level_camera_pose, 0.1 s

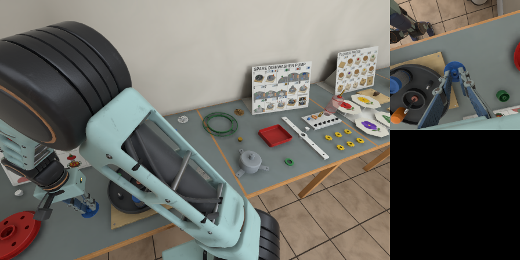R -372 596 222, 0 100 0, -94 0 -33, 19. Base. Camera 728, 0 71 70, 100 0 0
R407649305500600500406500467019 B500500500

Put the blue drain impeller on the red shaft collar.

R416644314501600500406501467000
